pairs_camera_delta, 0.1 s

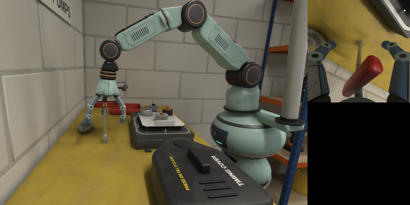R -190 57 678, -12 97 20, 36 23 -91, 120, tips 0 -68 147, 59 34 147, -59 34 147. Base. Camera 1161, 5 -98 -21

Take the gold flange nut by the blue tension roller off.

position x=+2 y=-29 z=-6 rotation rx=+0.0 ry=+0.0 rz=-0.1 grip=-18 thumb thumb_x=+0 thumb_y=+5 thumb_z=+0 index index_x=-11 index_y=-6 index_z=+0 middle middle_x=+10 middle_y=-6 middle_z=+0 | base forward=+0 left=+0 turn_left=+0.0
